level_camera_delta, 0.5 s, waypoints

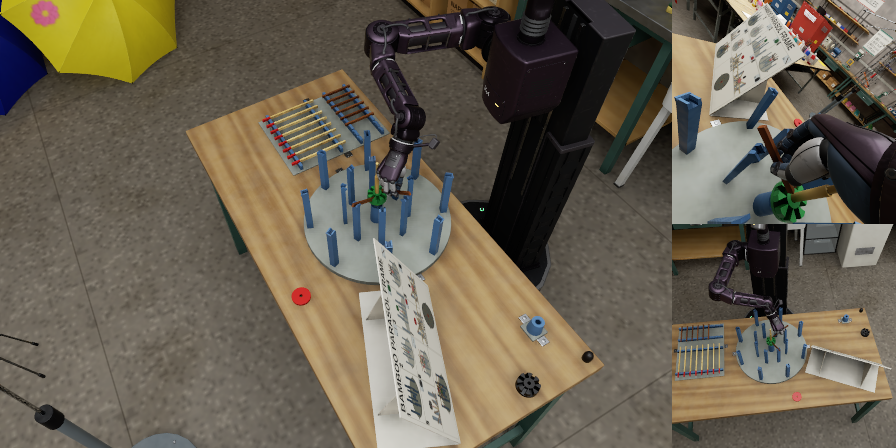R 98 1133 923, 7 100 -5, -61 0 -80, 3, tips 13 31 104, 20 47 106, 5 46 105, -8 35 51, -18 34 47. Base. Camera 1310, -5 81 59, 100 6 0

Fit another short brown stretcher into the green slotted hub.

R500501500500500500497t500504499i500498499m500497499r500500500l500500500 B500500500
